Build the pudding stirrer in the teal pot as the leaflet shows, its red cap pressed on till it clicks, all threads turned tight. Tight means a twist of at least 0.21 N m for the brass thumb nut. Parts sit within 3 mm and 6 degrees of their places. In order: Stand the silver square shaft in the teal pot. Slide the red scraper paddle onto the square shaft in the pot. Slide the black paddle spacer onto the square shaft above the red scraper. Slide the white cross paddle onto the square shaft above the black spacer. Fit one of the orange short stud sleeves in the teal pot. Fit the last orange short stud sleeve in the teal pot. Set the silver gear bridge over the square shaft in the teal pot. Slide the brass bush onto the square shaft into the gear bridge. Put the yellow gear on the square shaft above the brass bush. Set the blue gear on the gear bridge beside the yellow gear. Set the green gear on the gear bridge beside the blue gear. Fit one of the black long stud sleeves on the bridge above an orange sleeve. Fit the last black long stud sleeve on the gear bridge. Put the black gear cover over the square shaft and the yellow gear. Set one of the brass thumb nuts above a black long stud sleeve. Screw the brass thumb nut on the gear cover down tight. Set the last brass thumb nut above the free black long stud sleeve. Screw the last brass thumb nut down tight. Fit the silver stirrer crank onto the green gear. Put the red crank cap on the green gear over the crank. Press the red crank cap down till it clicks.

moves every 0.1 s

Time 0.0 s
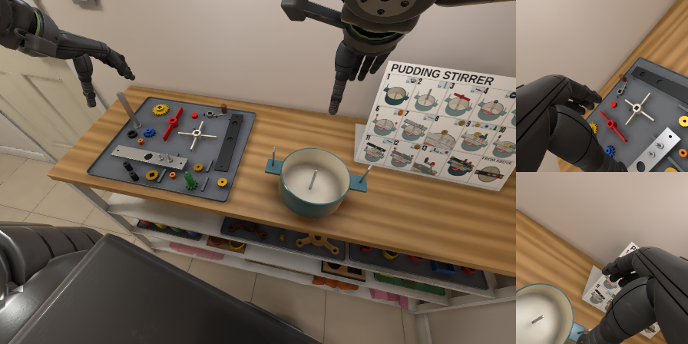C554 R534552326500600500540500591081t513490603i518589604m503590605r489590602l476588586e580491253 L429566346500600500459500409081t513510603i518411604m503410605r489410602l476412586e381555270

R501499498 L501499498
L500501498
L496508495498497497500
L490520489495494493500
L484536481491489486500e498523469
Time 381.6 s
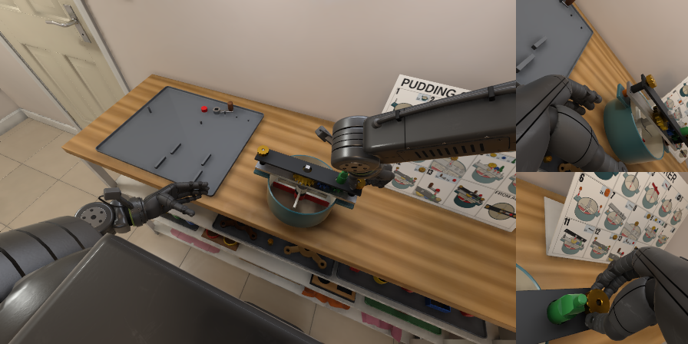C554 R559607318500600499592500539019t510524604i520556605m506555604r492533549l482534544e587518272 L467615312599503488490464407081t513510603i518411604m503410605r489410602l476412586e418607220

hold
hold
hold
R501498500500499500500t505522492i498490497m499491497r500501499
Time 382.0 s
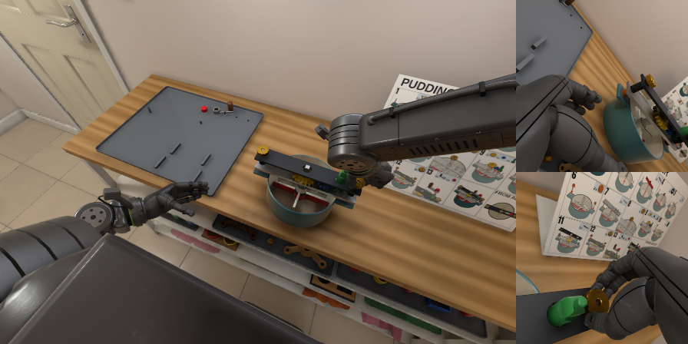C554 R558606318500600500593500537019t511524604i520556605m505555604r492535548l482535543e584517273 L467615312599503488490464407081t513510603i518411604m503410605r489410602l476412586e417607220

R501498500500495500500t502508498i499496499m500497499r500500499
R501498500500480500500t500499500i500501500m500501500r500499500
R501498500500463500500t500499500i500501500r500500501e518491485
R501499500500449500500t500499500i500502500m500502500
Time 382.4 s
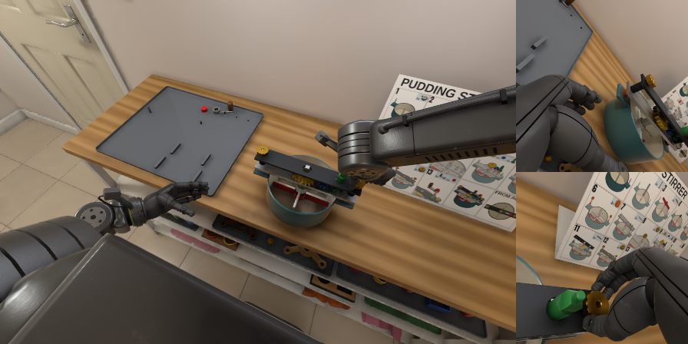C554 R559606318500600499580500560024t511520605i520557605m505557605r492534548l482535543e587516271 L467615312599503488490464407081t513510603i518411604m503410605r489410602l476412586e417607220

R500499499500444500500t500499500i500503500m500502500e546510472
R500500498500443501500t500495499i500506500m500505500r500500501l500500501e559527466
R501500497501443501500t501502499i500498500m500498500r500499507l501498507e560535462
R502500498501443501500t501501500i500496500e552534461
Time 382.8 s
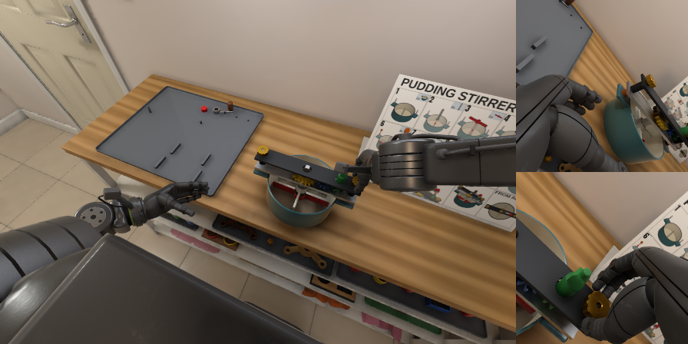C554 R558606318500600499524501597027t512519604i520559605m505558605r492533553l482533547e604521261 L467615312599503488490464407081t513510603i518411604m503410605r489410602l476412586e417607220

R501499498501446501500t501500500e539525465
R500499499501461501500i500496500m500496500e525519476
R499499499501478501500i500495500m500501500
R499500499501493500500t500505500i499498500m500499500
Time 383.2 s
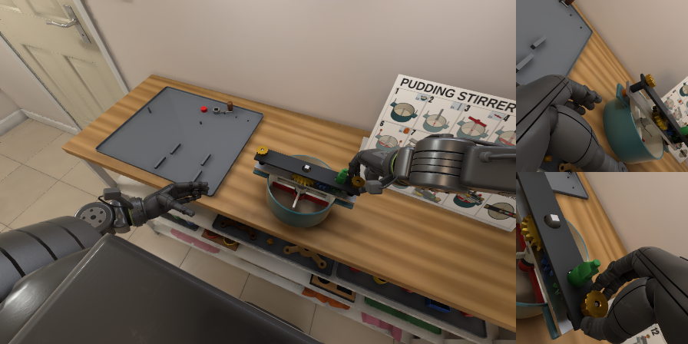C554 R558606318500600500481500598025t512518604i520555606m505556605r492534555l482533550e614528252 L467615312599503488490464407081t513510603i518411604m503410605r489410602l476412586e417607220

R500499499500503500500t501516497i499494498m500494498r500500498l500500498
R500499498500521500500t502521494i498492497m499491496
R500500499500538500500t502516495i499493497m499493497r500500497
R500500499500551500500t502518495i499491497m500492497l501500498e480503528
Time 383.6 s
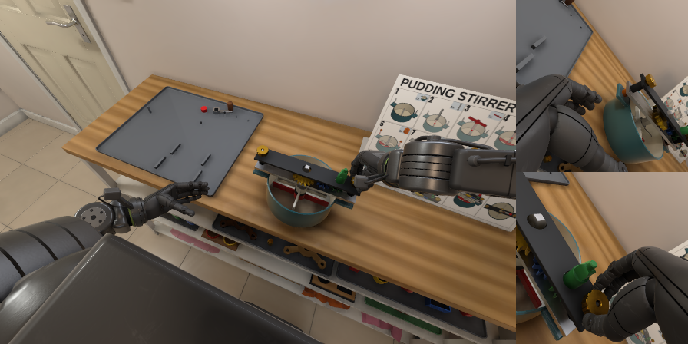C554 R558606318500600499509501600021t513522604i520555605m505555604r492534553l482533548e613530254 L467615312599503488490464407081t513510603i518411604m503410605r489410602l476412586e417607220

R500499499501556500500t502519494i499490497m500491497r500500498e471496534
R500499499501557500500t502522493i498489497m500490496r500500498l500500498e458482538
R500499499500558499500t502525491i498488496m499488495r500500498l500500498e447471538
R500499499500558499500t503526490r500500498e438464535
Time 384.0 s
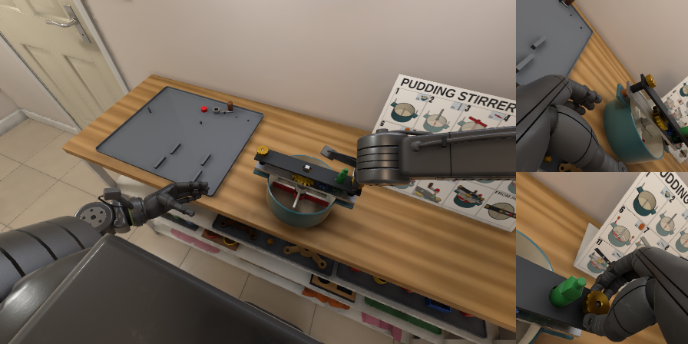C554 R558606318499600499570501572020t512522604i520554605m505555604r492533550l482533546e601526266 L467615312599503488490464407081t513510603i518411604m503410605r489410602l476412586e417607220

R501499498500555499500t503520493i499491497m500491496e437466528
R501499498501538499500t501507498i499497499m500497499r500500501
R501499499500515499500t500499500i500501500m501500500l500500501e478488507
R501499499500486500500t500498500i500501500m500501500
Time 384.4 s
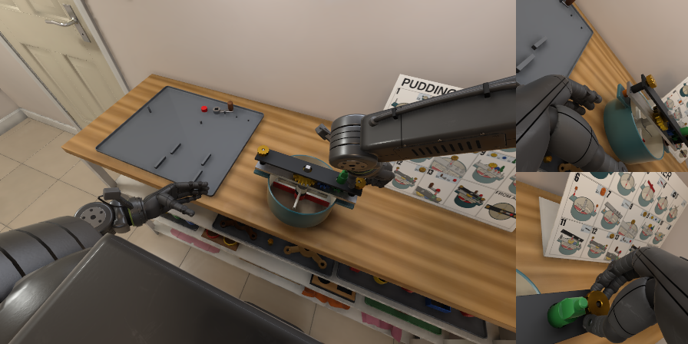C554 R559606318500600500592500540023t511520604i520555605m505556605r492533551l482533546e585517273 L467615311599503488490464407081t513510603i518411604m503410605r489410602l476412586e417607219

R501499499500463500500t500498500i500502500m500501500
R501499498500449501500t500498500i500502500m500502500
R500499498500444500500t500496500i500506500m500506500r500500501l500500501e546509472
R499499498500443501500i500506500r500500502e558527466
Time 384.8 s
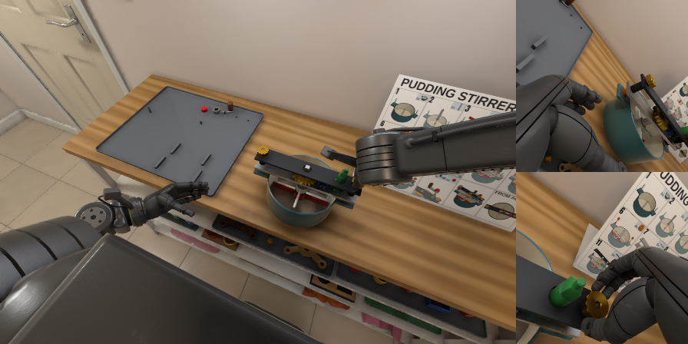C554 R558606318500600499556501583031t512517604i520560605m505560605r492533552l482533547e594516267 L467615312599503488490464407081t513510603i518411604m503410605r489410602l476412586e417607220

R500500499500443500500t501503500i500498500m500497500r500500504l500500504e562538462
R501500499501443501500t501506500i500496500m500496500l500500503e552533461
R501499499502445501500m500496500e538523465
R500498499502460501500t500504500i500496500m500496500
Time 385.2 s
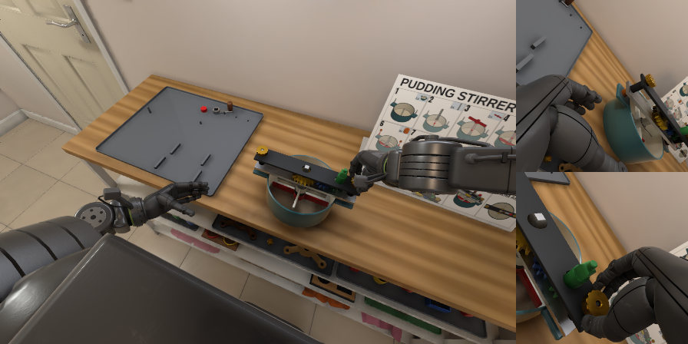C554 R558606318500600499493501600024t513521604i520557605m505557605r492533555l482533550e611526255 L467615312599503488490464407081t513510603i518411604m503410605r489410602l476412586e417607220

R500498499501478500500t500499500i500496500m500496500
Rt500504499i499498499m500498499
R499499499500502500500t501515496i498494498m500494497r500501498l500500499
R499500499500520501500t502526491i498489496m499490495r500500497l501500498
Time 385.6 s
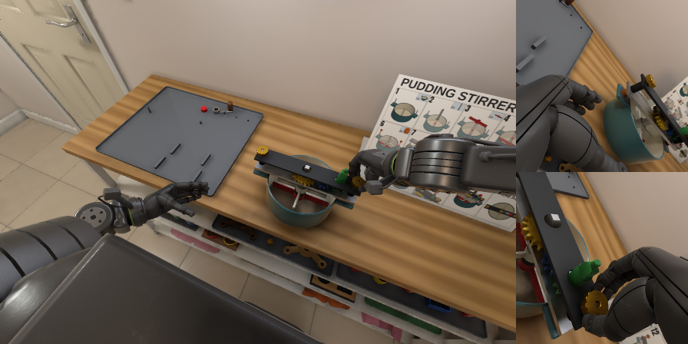C554 R558606318500600499488501599020t512523604i520556605m505555604r492534554l482533549e613528253 L467615312599503488490464407081t513510603i518411604m503410605r489410602l476412586e417607220

R500499499501538500500t503528489i498487496m499488495
R500499499501552500500t504527489i498486496m500487495r500500498l501500498e482507527
R499499500501557500500r500500498l500500498e471496534
R499499500500558500500i498485495r500500498l500500498e457481538
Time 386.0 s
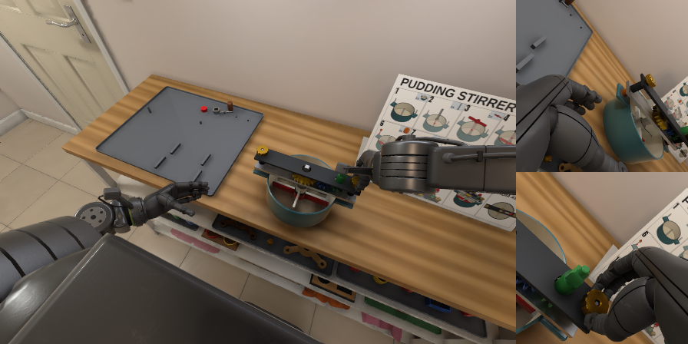C554 R558606318499600499541501591019t511523604i520555605m506554604r492533551l483533547e609529260 L467615312599503488490464407081t513510603i518411604m503410605r489410602l476412586e417607220

R499499499500558499500t505527489r500500498l500500498e445469538
R500499499500558499500e436464535
R500499499500555498500t505521493i499490497m499491497r500500499e435466528
R500499500500538499500t502507498i499497499m500497499
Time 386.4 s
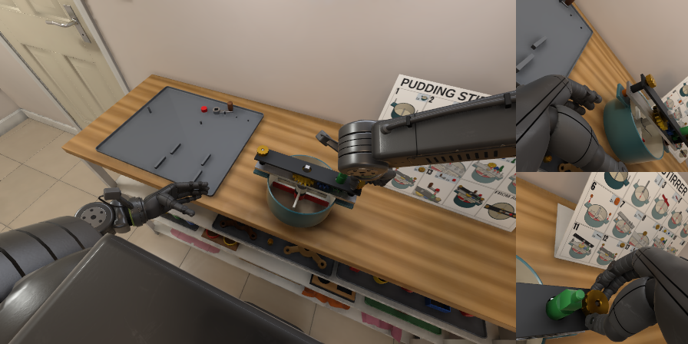C554 R559606318499600499589501546019t510523604i520555605m506554605r492533550l482533545e590518271 L467615312599503488490464407081t513510603i518411604m503410605r489410602l476412586e417607220

R500499500500516499500t500499500i500501500m500501500r500500501l500500501e476488507
R501499500501487500500i499501500
R501499499500464500500t501498500i500502500m500501500e520496486
R500499498500450500500t501499500i500503500m500502500e537502478
